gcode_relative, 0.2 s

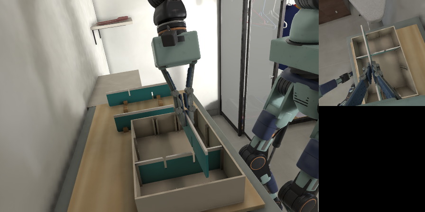R 557 164 962, 4 32 -95, 99 -15 -1, 3. Base. Camera 709 569 1213, -20 -87 -44, -95 29 -13

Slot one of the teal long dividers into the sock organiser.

G91 G1 X-0.8 Y-0.1 Z-12.4 A0.0 B0.0 C0.0 S0.0
